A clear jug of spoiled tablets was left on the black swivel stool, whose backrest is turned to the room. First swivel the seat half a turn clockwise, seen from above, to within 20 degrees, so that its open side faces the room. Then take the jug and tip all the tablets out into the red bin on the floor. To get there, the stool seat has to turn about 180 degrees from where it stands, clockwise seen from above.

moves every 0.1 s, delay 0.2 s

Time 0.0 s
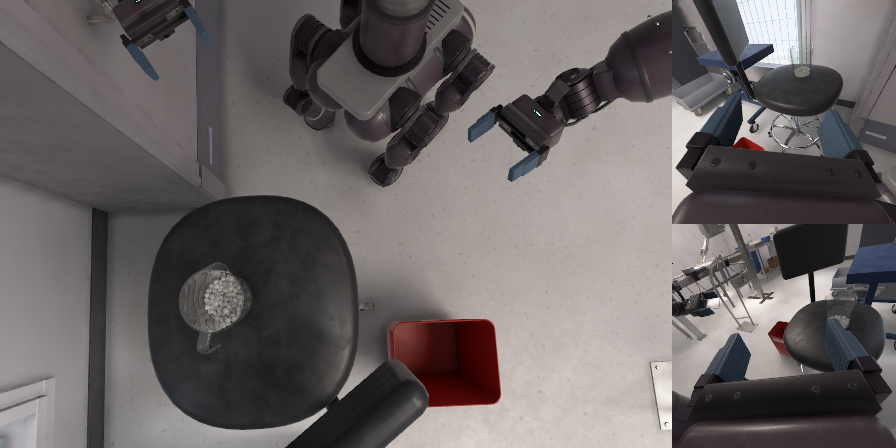C581 R434665348556508418417506444094e436682465 L564684314419507442447533578094e665626362

hold
R504500504 L497503500498501498500
R510500511 L492507499494503494492
R518500521 L485512498488506490500
R524499528 L478517497483509485493
R526500530 L470522496477512481500
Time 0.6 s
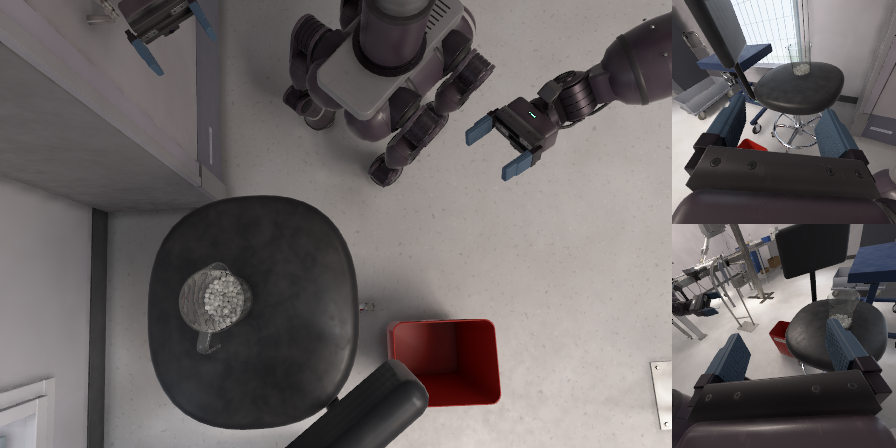C581 R437665351556508417417505444094e438682468 L562686313417508444452541577086e664627362

R525500529 L463526496472514478491
R521500524 L457529495468517475500
R516500517 L454530495465519474491
R509500509 L452529494463521475500
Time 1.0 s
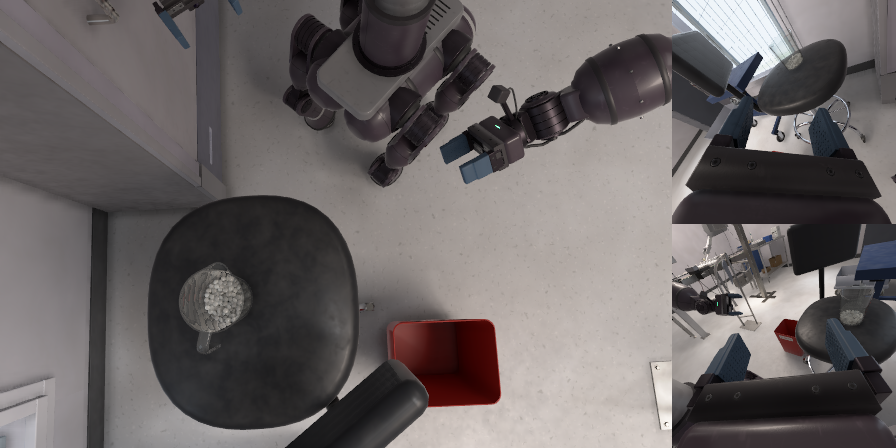C581 R447665363556508417417505444094e444682481 L549696312412514455481576562070e659640360

L451527494462522476492
L451525494462523477500
L451522494462523478492
R500500500 L451519494461524479500
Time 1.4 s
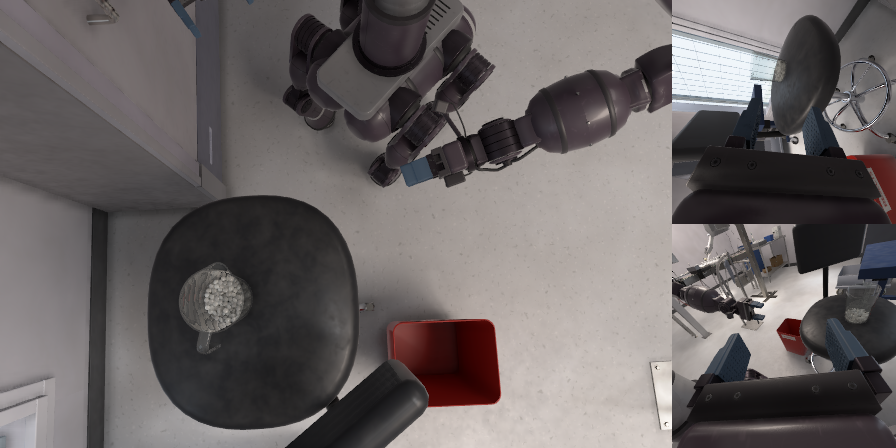C581 R451665366556508417417505444094e448682486 L531706309408526470520596519053e646656351

L451517494461525480492
L452514493462526481500
L453511493462527482492
L455508493463527483500
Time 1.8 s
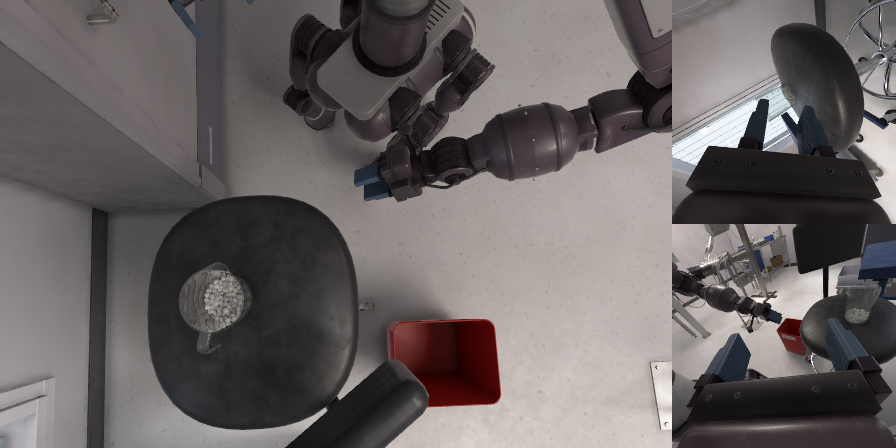C581 R451665366556508418417505444094e448682486 L508716306411542483544573448037e630664333

L456505493464527484500
L457502491464527484493
L458499491465527484500e441474453
L459496490465527484492e440474461
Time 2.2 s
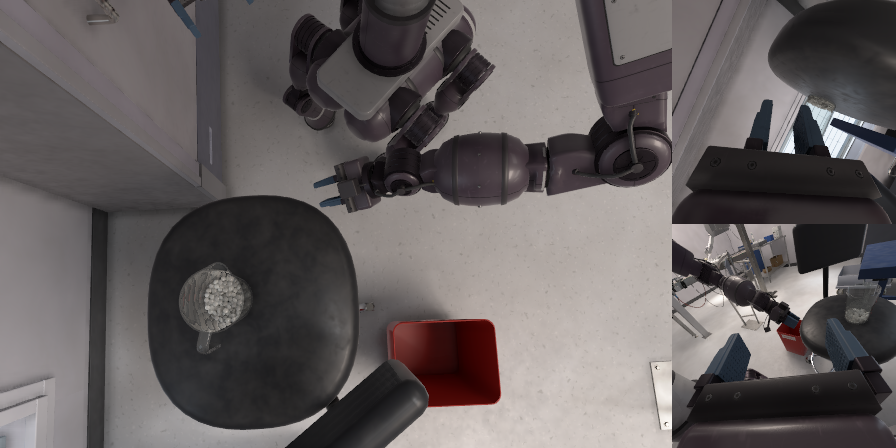C581 R451665366556508418417505444094e448682486 L488719303418557490527522406023e609661310

L459493490464529483500e438471465
L459489490464529482494
L460486489465529482500
L461482488466529482494
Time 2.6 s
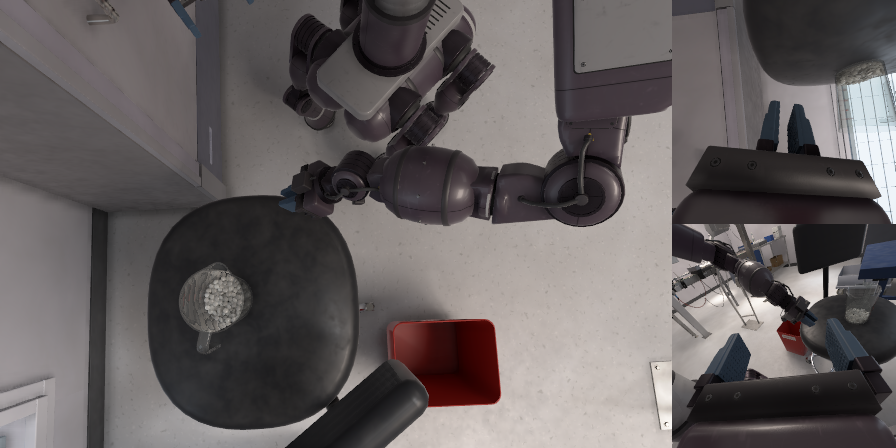C581 R451665366556508418417505444094e448682486 L473718299428568488492475403014e584650292

L462478487465529481500
L462473487465529480500
L464469488465529479500
L465465488466528477500
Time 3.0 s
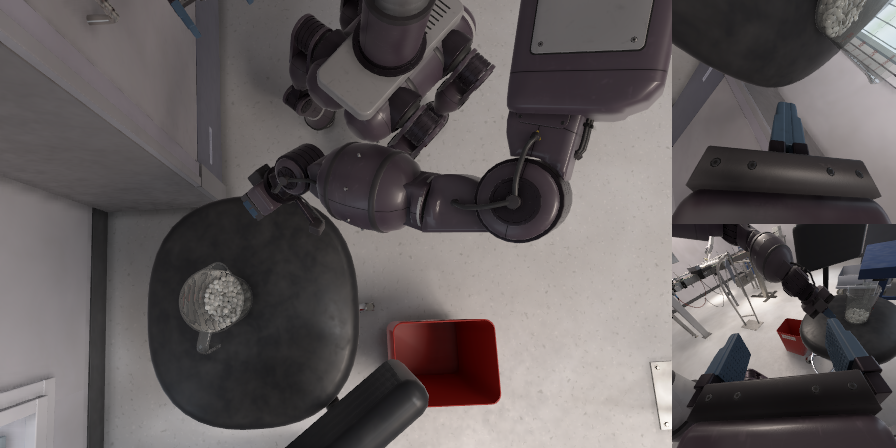C581 R451665366556508418417505444094e448682486 L455710293443579476441440446000e556631283

L466461488466527476500
L467457489467525475500e441444522
L472457491470522476500e448450526
L476459493474518478500
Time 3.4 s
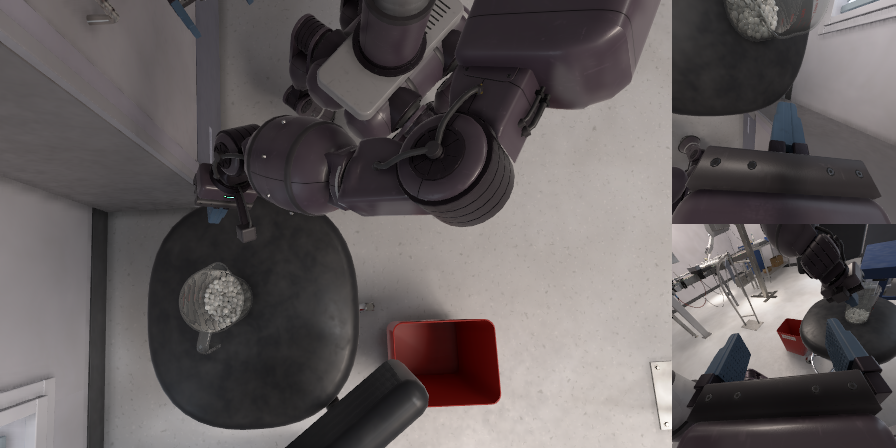C581 R451665366556508418417505444094e448682486 L441695288456579457411454504000e529609285

L481466495478514482500
L486473497483511486500
L491481498489507490500
L494488498493504494500
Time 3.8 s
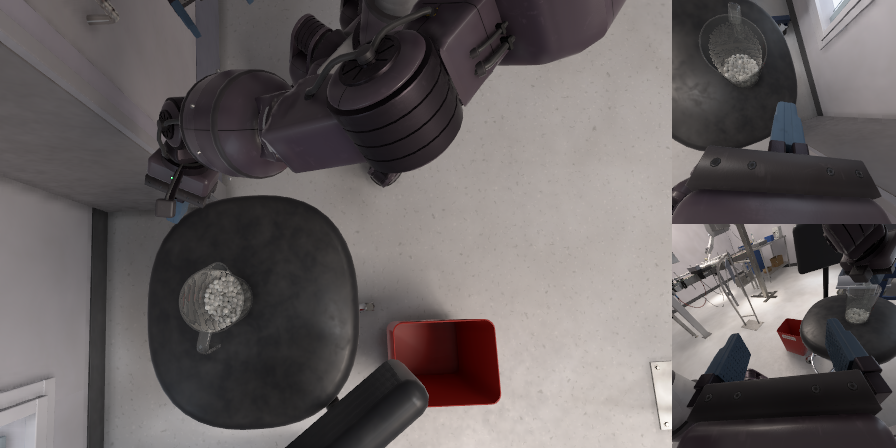C581 R451665366556508418417505444094e448682486 L431679286466572439408489538000e511591296

L497495499497502497500
hold
hold
hold
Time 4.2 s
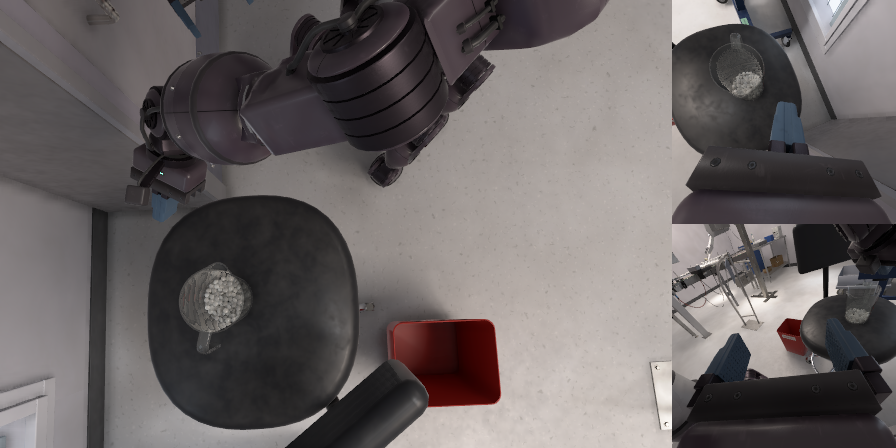C581 R451665366556508418417506444094e448682486 L429675285469569435410500544000e507587299

R500501500 L500501501
R500505500e499504501 L500506500e502509496
R500511500e496508502 L500513500e504519491
R500517500e493512503 L501520500e505528487
R499522499501500499500e493515503 L500523499e504532486
R500527500e495517503 L500528500501500499500e502536486
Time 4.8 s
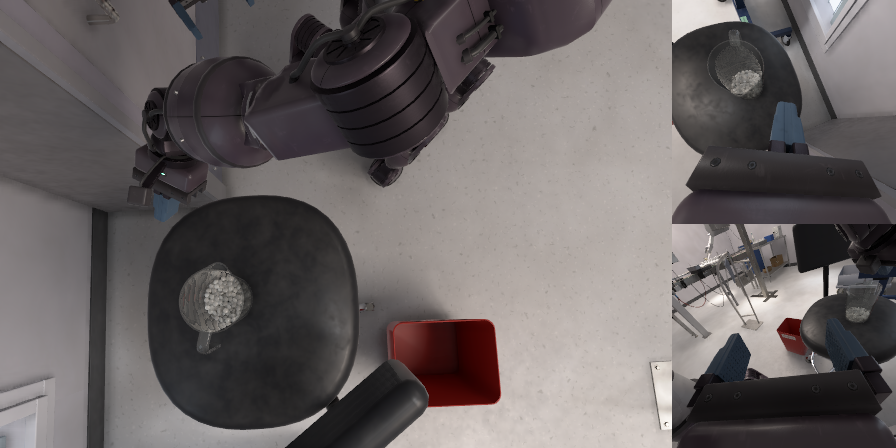C581 R451667367556508418417506444094e447683486 L429677285469569435410500544000e508590298

R500527500e496518503 L500530501e501536486
R500524500e495518503 L500527500e500532486
R500522500e495518502 L500524500500500500500e499529485
R500522500e495518502 L500522500e499528485
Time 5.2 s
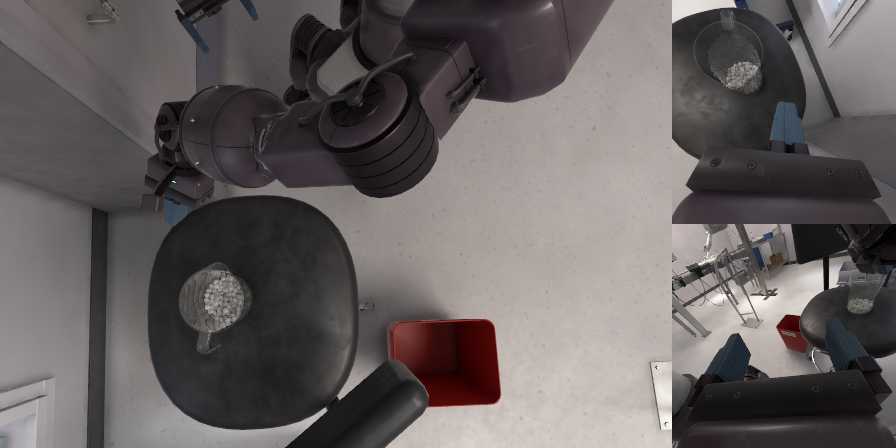C581 R451677366556508418417507444094e445690488 L429687285469570436410500543000e509605292

R500522500501500499500e496518502 L500523500e498530484
R500520500e495517502 L500522500501500500500e498529484
R500521500e496517502 L500523500e497529484
R500521500e496516502 L500521500e496528484
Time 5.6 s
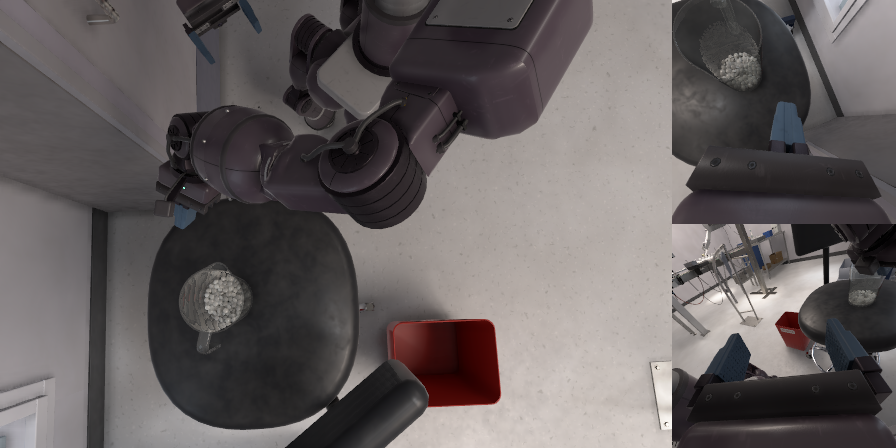C581 R451687366556508418417507444094e443698488 L429698285469570436410501544000e508618286

R500522500e497516502 L500522500e496530483
R500521500e497516502 L500521500e496531483
R500521500e497516502 L500521500500500499500e496532483
R499520500e496515502 L500520500e496532483
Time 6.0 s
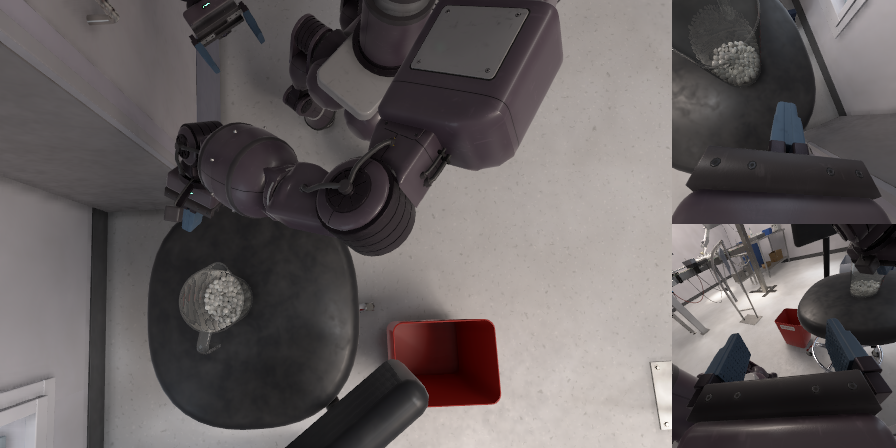C581 R451697367556508418417508444094e441705489 L429708285469571437410500544000e507630279

R500518500e496515502 L500519500e496532483
R500518500e496515502 L500518500e496532483
R500518500e497515502 L500518499499500501500e497533483
R500519500e497514502 L499516500e497535483
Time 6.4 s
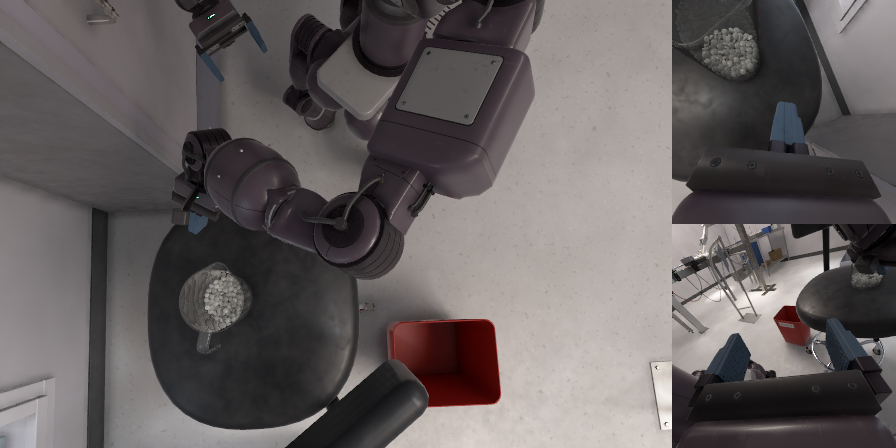C581 R451705367556508418417508444094e440711490 L430717286470571437410501544000e506643271

R500517500499500501500e497514501 L499514500e497535483
R500512500e495514501 L499509499499500501500e497533483
R499507500499500501500e495510501 Le499526487
R500501499499500501500e496504500 L499498499499500501500e501515494
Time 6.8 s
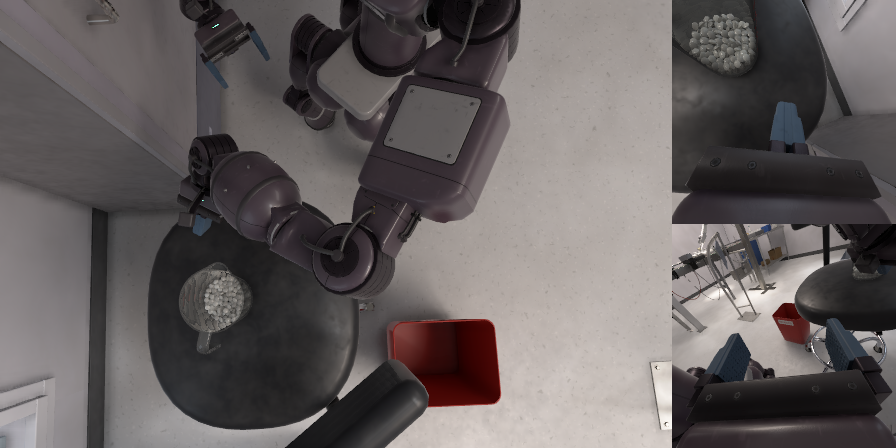C581 R451713367556508418417507444094e438717490 L429724286469571436410500544000e505658264

Re499500500 Le502504500
R501500501 L501500501
hold
hold
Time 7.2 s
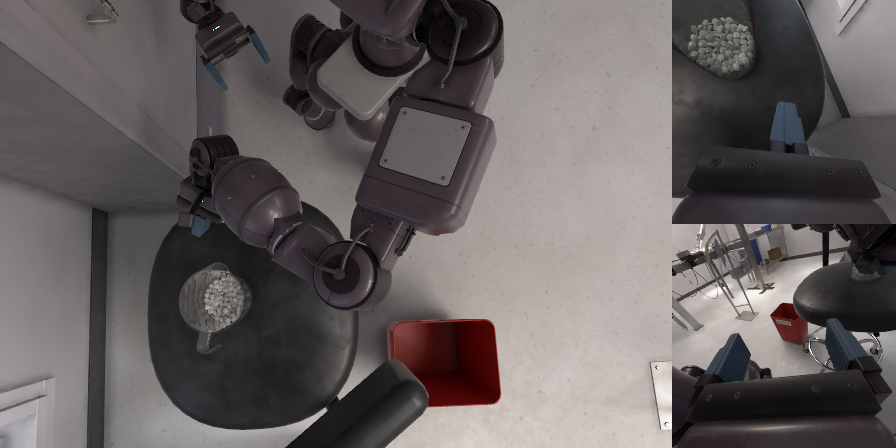C581 R451714366556508418417505444094e436720490 L429723285468569435410500544000e505664261

L498510497
L496518493
L495527490
L495527489
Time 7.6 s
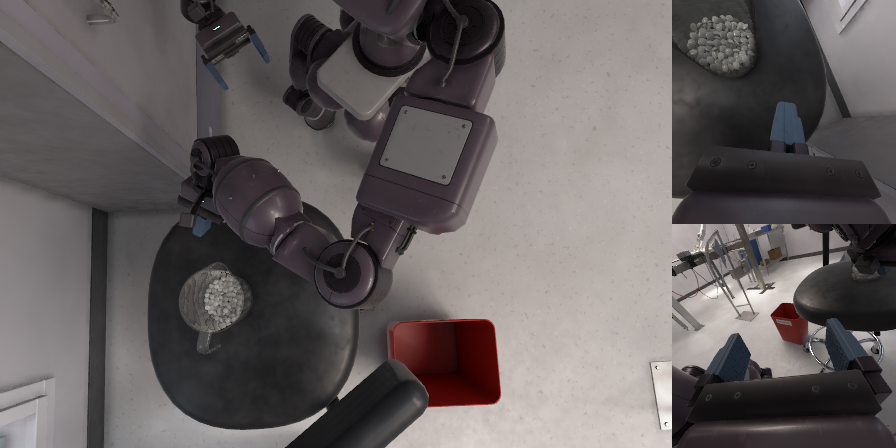C581 R451714367556508418417505444094e436720490 L429725285468569435410500544000e505665261

L496524491
L497520494
L499516497
L500511498
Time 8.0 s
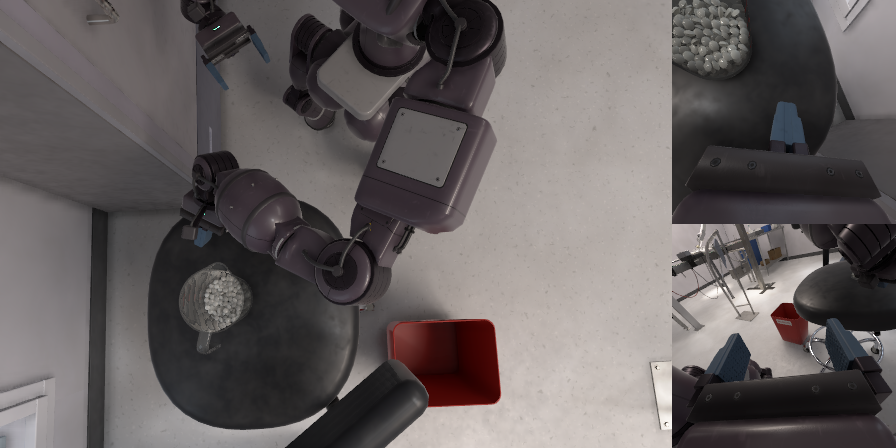C581 R451714367556508418417506444094e436720490 L427735280469569435410500543000e505671262

L500506499
L500505499501500499500
hold
hold
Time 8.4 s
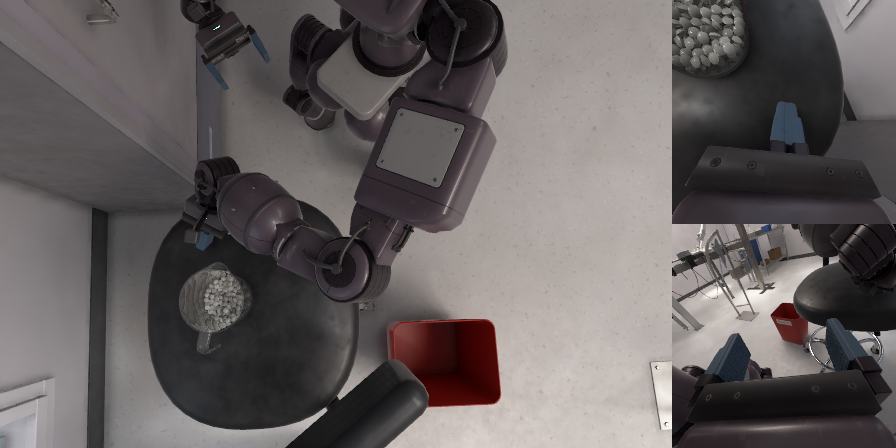C581 R451714367556508418417505444094e436720490 L426739279468569435410500544000e505673263

L508506504501502500500
L518508508501504500500
L532508512502507499500
L542509514502508498500
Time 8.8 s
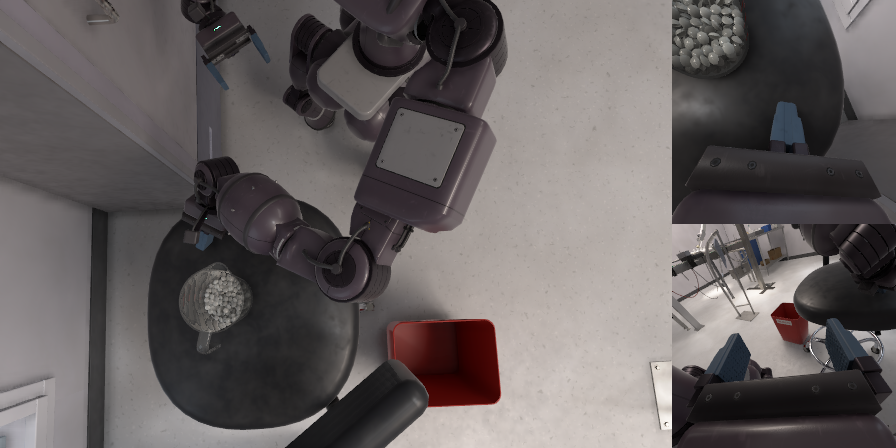C581 R451715367556508418417506444094e437720490 L427739280468569436410500544000e506673263

L549509511503509498500
L553509507503508498500e538494485
L554509501503507498500
L554509496503506498500
